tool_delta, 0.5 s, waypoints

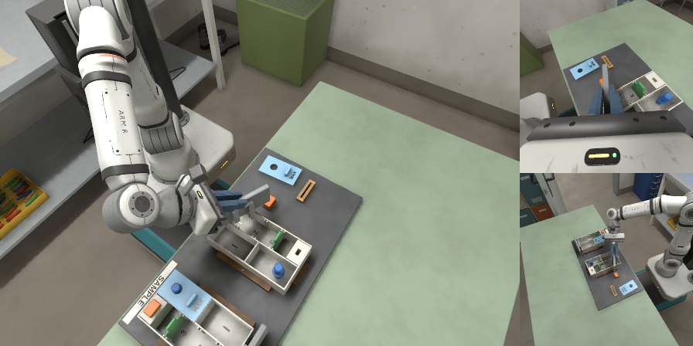R -68 589 322, 68 62 39, 51 0 -86, 11. Camera 722, -3 83 55, 100 4 0

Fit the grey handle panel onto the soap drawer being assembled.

R467471466538500469489
